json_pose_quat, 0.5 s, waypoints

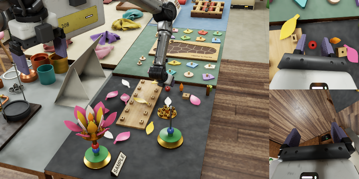R 469 -390 650, 0 0 -100, 0 100 0, 94. L 200 465 55, -12 69 -72, 99 17 0, 46. Base. Camera 1073 -701 975, -58 60 -55, 74 68 -5
{"right": {"position": [0.469, -0.390, 0.650], "rotation": [0.000, 0.000, 1.000, 0.000], "gripper": 0.094}, "left": {"position": [0.200, 0.465, 0.055], "rotation": [0.287, -0.597, -0.708, -0.243], "gripper": 0.046}, "base": [0.000, 0.000, 0.000]}

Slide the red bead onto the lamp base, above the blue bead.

{"left": {"position": [0.201, 0.465, 0.025], "rotation": [0.287, -0.599, -0.708, -0.239]}}
